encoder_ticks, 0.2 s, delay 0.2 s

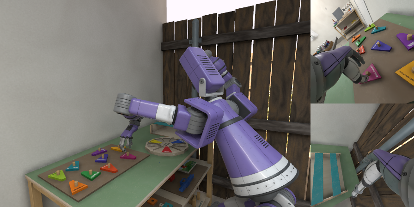R joints 166 61 -79 85 -104 115 -138, 478 -401 436, 0 1 -100, 88 -48 0, 96, tips 15 -12 123, 21 106 124, 4 106 125, -13 107 122. L joints 143 42 -120 102 89 -106 162, 493 279 68, -1 0 -100, 29 -96 -1, 38, tips 15 -20 124, 24 -73 125, 6 -74 125, -10 -40 66. Torso joints 302. Base. Camera -342 800 469, 74 -66 -14, -67 -74 -2
3938,2742,1153,3012,864,3357,480,96,15,-12,123,21,106,124,4,106,125,-13,107,122,3673,2521,684,3206,3064,839,3890,38,15,-20,124,24,-73,125,6,-74,125,-10,-40,66,302,0,0,2048

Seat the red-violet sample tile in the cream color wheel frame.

3947,2751,1143,3016,857,3360,477,96,15,-12,123,21,106,124,4,106,125,-13,107,122,3667,2521,682,3207,3059,846,3891,39,15,-20,124,24,-73,125,7,-73,125,-10,-40,67,303,0,0,2048
